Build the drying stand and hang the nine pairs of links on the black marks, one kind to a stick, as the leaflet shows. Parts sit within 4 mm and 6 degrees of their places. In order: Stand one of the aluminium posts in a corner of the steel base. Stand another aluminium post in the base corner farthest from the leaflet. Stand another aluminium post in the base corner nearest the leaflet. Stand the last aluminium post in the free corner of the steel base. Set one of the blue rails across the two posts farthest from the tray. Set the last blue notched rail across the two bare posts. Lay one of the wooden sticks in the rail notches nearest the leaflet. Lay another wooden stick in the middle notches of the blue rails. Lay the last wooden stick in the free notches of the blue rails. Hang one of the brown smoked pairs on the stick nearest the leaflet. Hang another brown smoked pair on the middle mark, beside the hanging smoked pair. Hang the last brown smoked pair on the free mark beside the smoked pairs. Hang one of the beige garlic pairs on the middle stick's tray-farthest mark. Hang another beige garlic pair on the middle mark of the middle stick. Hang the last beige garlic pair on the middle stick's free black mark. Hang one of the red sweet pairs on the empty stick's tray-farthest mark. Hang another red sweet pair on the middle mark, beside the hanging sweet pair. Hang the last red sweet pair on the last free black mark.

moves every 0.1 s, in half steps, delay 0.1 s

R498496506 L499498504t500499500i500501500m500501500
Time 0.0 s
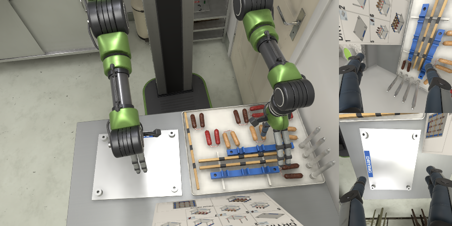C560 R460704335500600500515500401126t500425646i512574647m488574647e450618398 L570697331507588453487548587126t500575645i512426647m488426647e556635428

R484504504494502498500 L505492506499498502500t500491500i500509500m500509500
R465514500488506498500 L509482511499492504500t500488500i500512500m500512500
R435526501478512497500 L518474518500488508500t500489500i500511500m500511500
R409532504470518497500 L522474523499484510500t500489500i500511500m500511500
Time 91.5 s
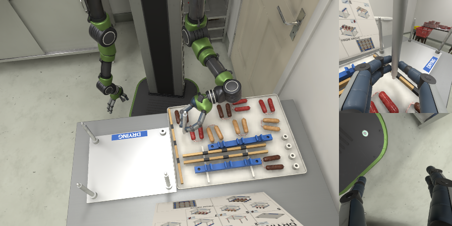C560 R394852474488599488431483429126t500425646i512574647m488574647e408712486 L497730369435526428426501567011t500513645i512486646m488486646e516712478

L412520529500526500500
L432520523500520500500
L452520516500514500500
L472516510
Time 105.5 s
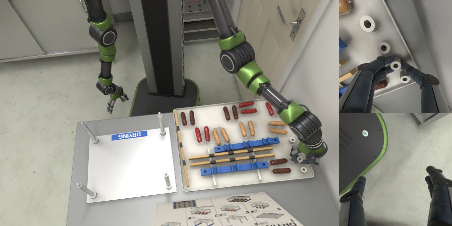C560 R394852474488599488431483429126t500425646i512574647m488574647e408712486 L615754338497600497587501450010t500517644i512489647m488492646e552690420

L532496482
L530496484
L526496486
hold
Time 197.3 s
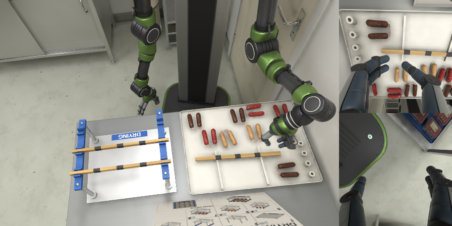C560 R448835456488599488431483430126t500425646i512574647m488574647e462695468 L585731347501600494400501498026t500522646i512479647m488479647e578692433

hold
L504506502502498500500
hold
hold
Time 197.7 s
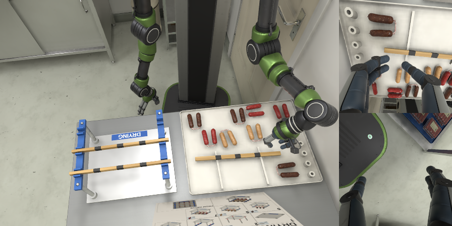C560 R448835456488599488431483430126t500425646i512574647m488574647e462695468 L587734347501600499400501494026t500522646i512479647m488479647e579692430

hold
hold
hold
L498498502
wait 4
B501495500
B503486500
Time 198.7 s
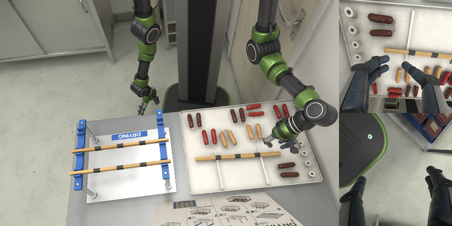C560 R448835456488599488431483430126t500425646i512574647m488574647e462695468 L587734347501600499400501494026t500522646i512479647m488479647e579692430

B506474500
B509463500
B511454500
B512447500
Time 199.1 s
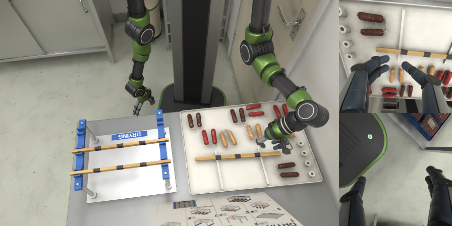C560 R438834455488598488431483430126t500425646i512574647m488574647e451695467 L578734347501600499400501494026t500522646i512479647m488479647e569692430

B513441499
B514436499
L500498502 B515434500
B515434500
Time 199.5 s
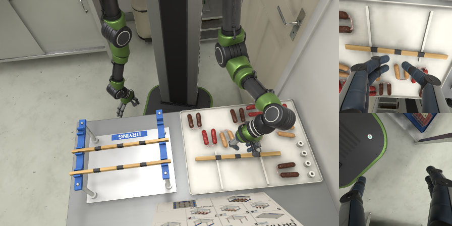C560 R413834454488599488431483430126t500425646i512574647m488574647e426695466 L551734345501600499400501494026t500522646i512479647m488479647e543692428

B515436500
B514440499
B512446499
B510454500
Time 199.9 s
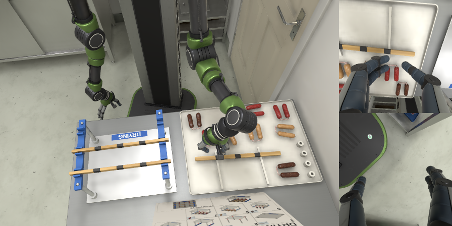C560 R384835452488599488431483430126t500425646i512574647m488574647e398695465 L523734344501600499400501495026t500522646i512479647m488479647e515692427

B509463500
B507473500
B504483500
hold
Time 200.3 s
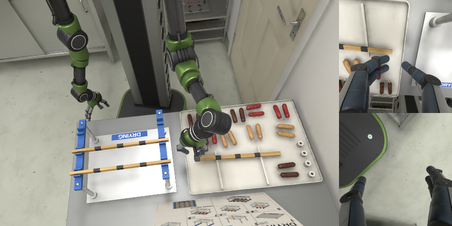C560 R367835451489599488430483430126t500425646i512574647m488574647e381695464 L505734343501600499400501495026t500522646i512479647m488479647e498692426

hold
hold
hold
hold
